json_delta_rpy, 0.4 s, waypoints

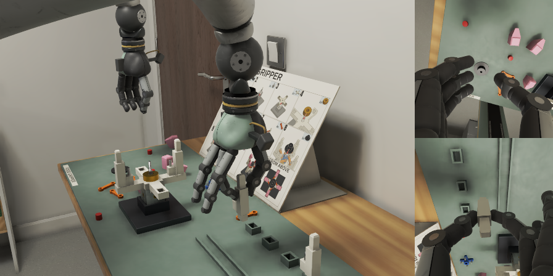R 530 -217 133, 0 0 -100, -100 -3 0, 11, tips 0 -15 144, 23 82 144, 0 14 146, -23 78 145. L 501 294 179, 0 1 -100, 27 -96 -1, 28, tips 0 24 145, 23 -22 146, 0 -22 146, -23 -21 146. Base. Camera 172 -856 479, 40 86 -32, 90 -43 -4

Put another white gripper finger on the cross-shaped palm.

{"right": {"position": {"x": -60.1, "y": 93.3, "z": 29.8}, "rotation": {"roll": 0.1, "pitch": 0.1, "yaw": -0.5}, "grip": 0.00, "thumb": {"thumb_x": 0.0, "thumb_y": 23.0, "thumb_z": -12.0}, "index": {"index_x": 0.0, "index_y": 0.7, "index_z": -0.4}, "middle": {"middle_x": 0.0, "middle_y": -35.9, "middle_z": -21.0}, "ring": {"ring_x": 0.0, "ring_y": -0.7, "ring_z": 0.4}}, "left": {"position": {"x": -0.1, "y": 0.7, "z": -0.1}, "rotation": {"roll": -0.1, "pitch": 0.0, "yaw": 0.0}, "thumb": {"thumb_x": 0.0, "thumb_y": -0.1, "thumb_z": 0.1}, "index": {"index_x": 0.0, "index_y": 0.4, "index_z": 0.1}, "middle": {"middle_x": 0.0, "middle_y": 0.1, "middle_z": 0.0}, "ring": {"ring_x": 0.0, "ring_y": -0.2, "ring_z": 0.0}}, "base": {"forward": 0.0, "left": 0.1, "turn_left": 0.0}}
